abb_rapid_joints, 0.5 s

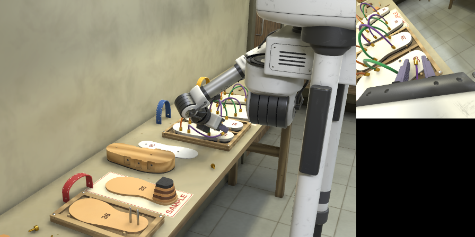R joints 86 104 -121 121 -125 101 149, 511 -391 65, -26 -76 -59, -94 33 -2, 32. Torso joints 669. Base. Camera 20 924 659, 42 -83 -37, -89 -45 0
MoveAbsJ [85.7,103.9,-120.9,120.9,-124.6,101.4,148.9], vmax, fine, tool0;
g_MoveTo 31.6;
Set_torso [668.5];
Set_base [0.0,0.0,0.0];

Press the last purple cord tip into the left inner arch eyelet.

MoveAbsJ [82.4,102.0,-123.5,118.6,-125.8,104.3,151.0], vmax, fine, tool0;
g_MoveTo 21.5;
Set_base [0.0,0.1,0.0];
